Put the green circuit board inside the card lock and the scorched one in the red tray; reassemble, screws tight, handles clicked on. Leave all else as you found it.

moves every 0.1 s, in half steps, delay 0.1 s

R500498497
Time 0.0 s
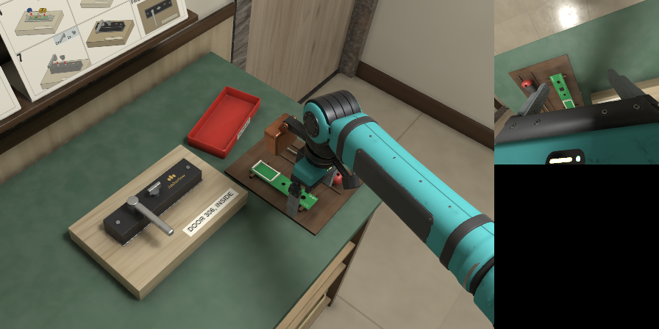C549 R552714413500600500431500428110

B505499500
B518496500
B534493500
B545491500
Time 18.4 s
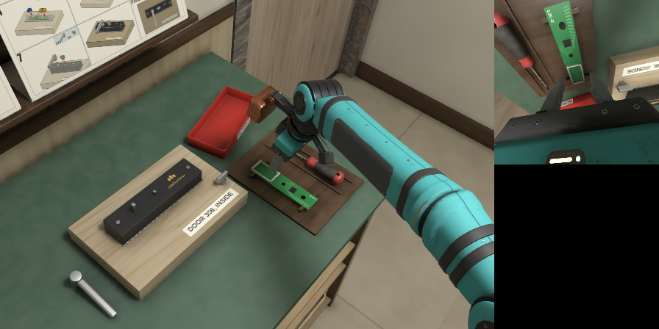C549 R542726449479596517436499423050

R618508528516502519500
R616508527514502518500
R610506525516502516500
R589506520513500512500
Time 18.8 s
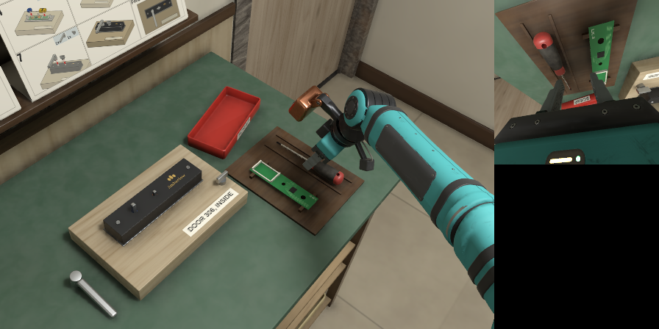C549 R563728454469592525436499423050

R564502514510500510500
R535500506
R516498502
hold
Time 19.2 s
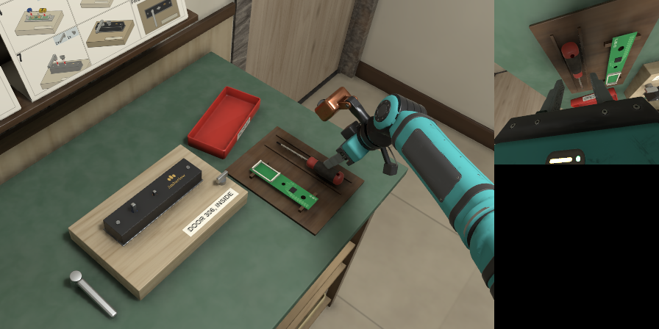C549 R573729457463588530436499423050

hold
R502514497
R502534497
R502560497
R500572497501502498500
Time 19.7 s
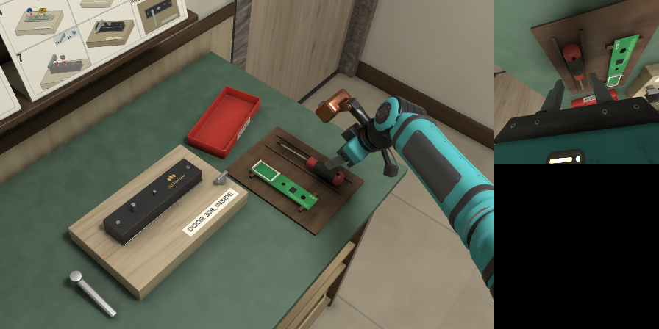C549 R574731457464588530436500423050

R500564497
R500546497
R500524497
hold
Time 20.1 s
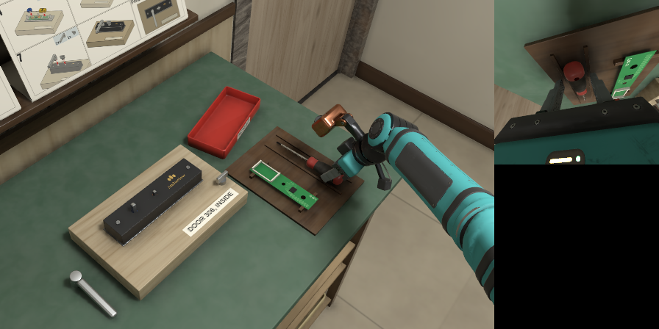C549 R574742457465588531435500424050

hold
hold
R501496498500500500460
R501496498500500500460
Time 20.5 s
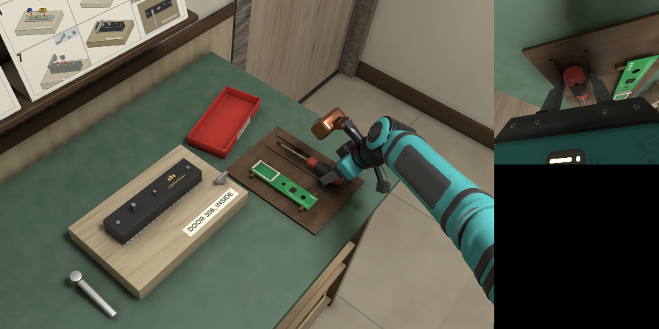C549 R574744457465588531435500424050

R501496498500500500460
R500496497500500500490
R500496497500500500490
R500496497500500500490
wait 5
R500496497502500501500
hold
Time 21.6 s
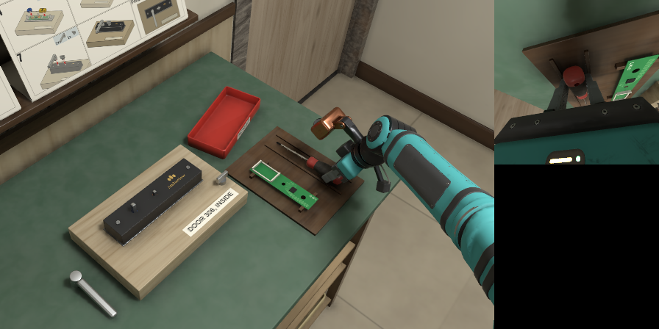C549 R574744457465589530435500424033

hold
R501496498
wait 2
R501478496
R497456490498500499500
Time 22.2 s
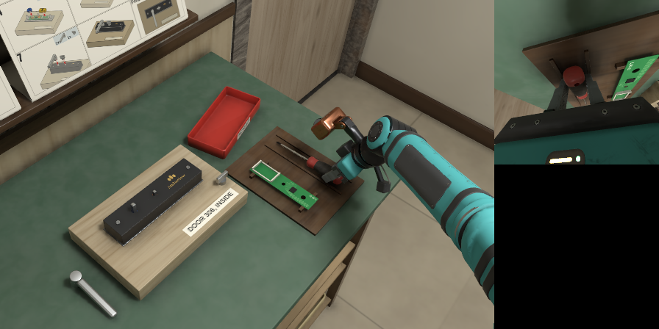C549 R574744457464588530435500424033

R487432473496500495500
R473420451493500493500
R459424424489500487500
R450432405487498483500
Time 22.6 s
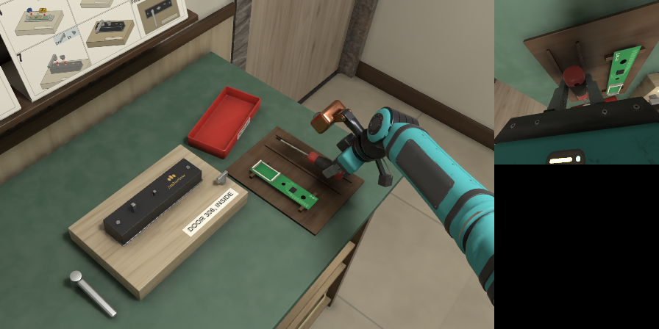C549 R572735453467590529435500424033

R444442393486498482500
R442446392484498481500
R442446389484500481500
R442446389482500480500
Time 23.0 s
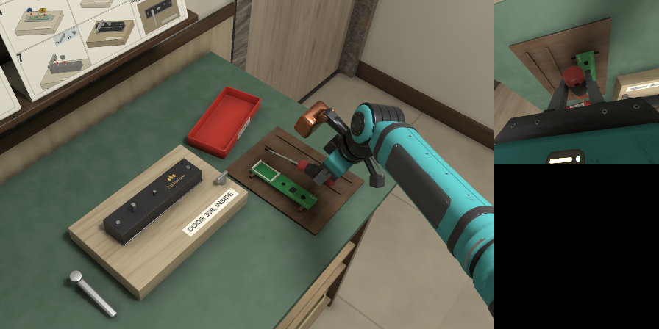C549 R563724437476595521436501424033

R440444388483500483500
R442446389481500482500
R442446389483500483500
R442450392484498481500
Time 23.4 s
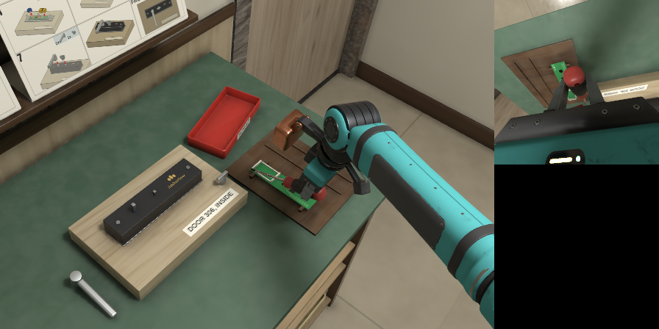C549 R552716418487598512435501424033

R447464403484498484500
R457486420486500485500
R471526445490500490500
R483558466
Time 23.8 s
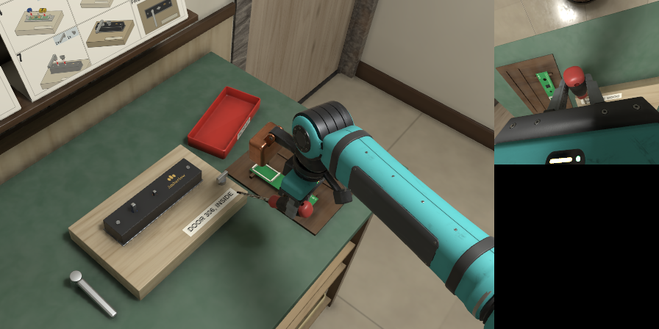C549 R543709402498600503436501423033

R493570483
R499560492
R500538497
R501518498500500500500
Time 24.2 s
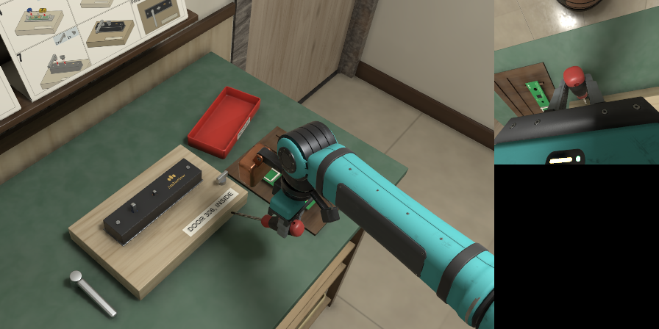C549 R540719398500600500436500423033

hold
hold
hold
R496490502500500500505
R491482506
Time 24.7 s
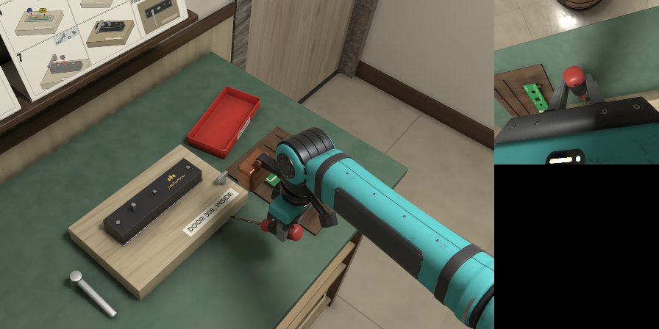C549 R541722398500600500436500423033

R482468512
R474458519
R467446526
R459440532
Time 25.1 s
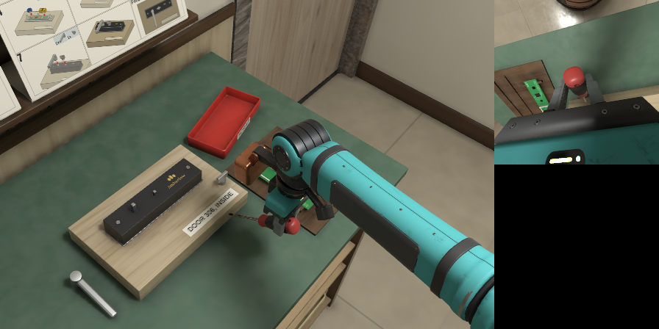C549 R538718399501600500436500423033

R453436538
R447438543
R441442549
R437448551
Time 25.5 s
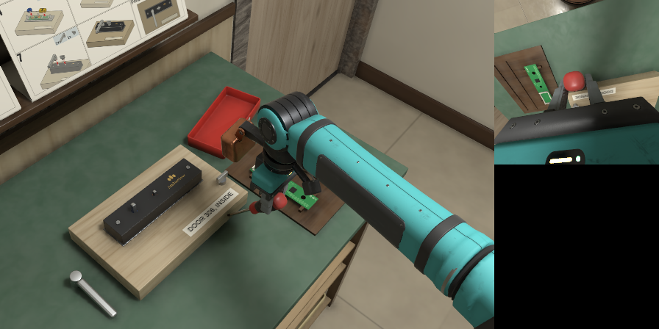C549 R530708406500600500436500423033

R437458551
R438466549502500501505
R444476544
R452482537
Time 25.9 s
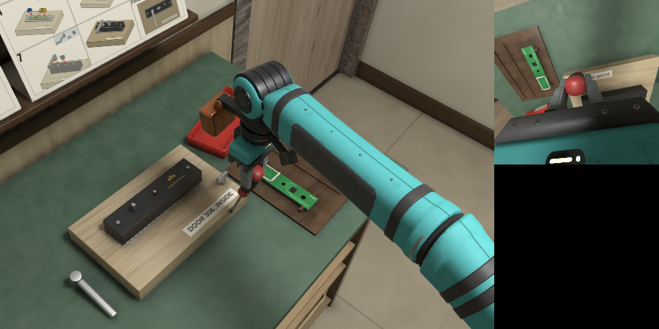C549 R520700415501600500436500423032

R463488528
R474492519
R486496510
R495496504500500503500
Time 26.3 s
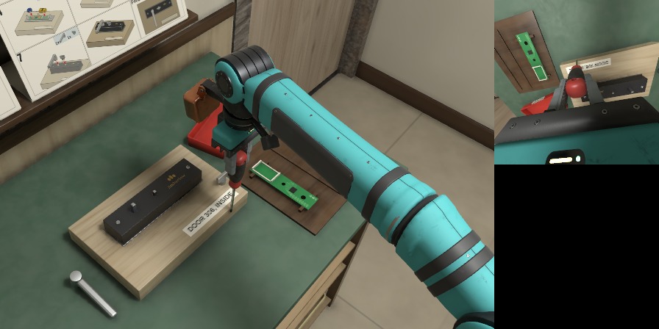C549 R512698421501600500436500423032

hold
hold
hold
hold
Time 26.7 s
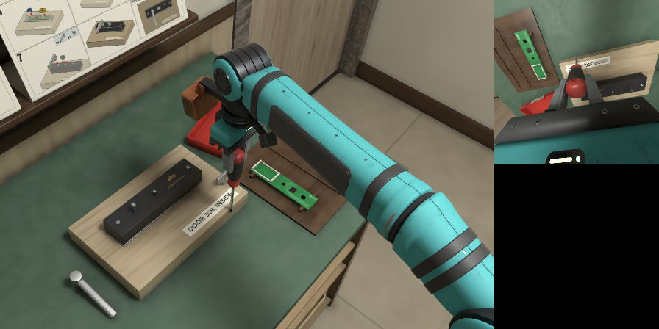C549 R512698421500600500436500423032

R500480497502500501490
R498460499502502501500
R495434504502510501500
R487422511502522501500
R472430522500548500500
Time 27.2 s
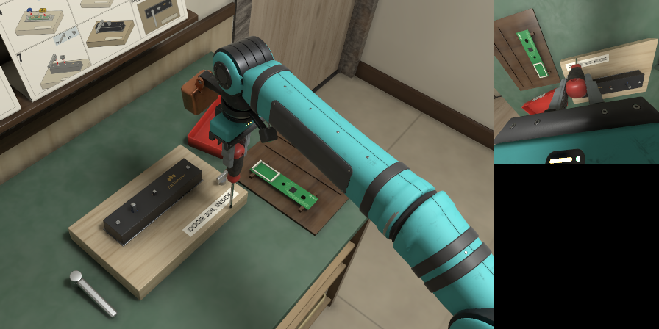C549 R511693422500600500435500424031

R456448535500572500500
R442472547499596502500
R434486554499608502500
R432494554499614502500
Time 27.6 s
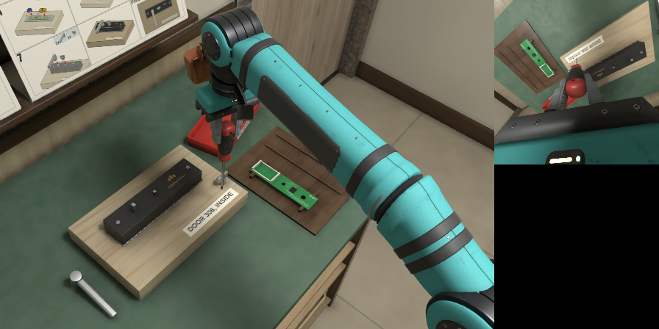C549 R505683427499600501411500453031

R432494554500614500500
R434496551500608500500
R439496547500598500500
R456502535500576500500
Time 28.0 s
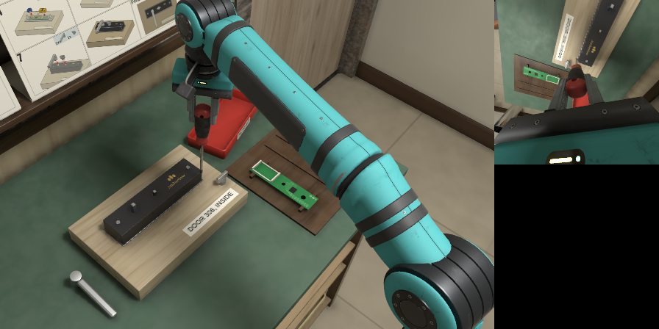C549 R493683437499600500402499519031

R471508523500550500500
R487506511500526500500
R495502504
hold
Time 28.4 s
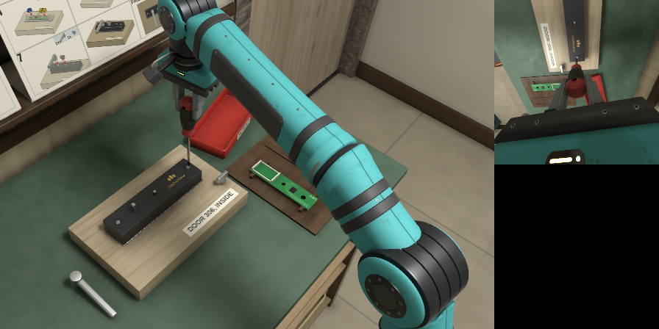C549 R487684443500600500415500553031

hold
hold
R503500495
R503504495
R502510497
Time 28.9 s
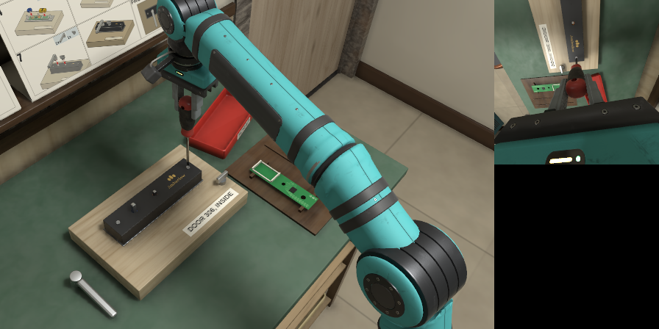C549 R487684443500600500416499554031

R499514502498500499500
hold
R500506500
hold
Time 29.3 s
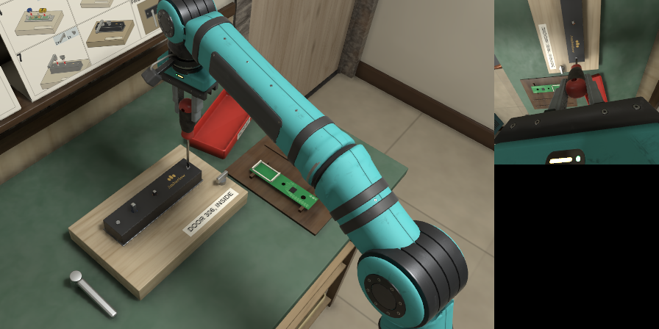C549 R487686443500600500416500554031

hold
hold
R502506497500492500500
R501506498500454500500
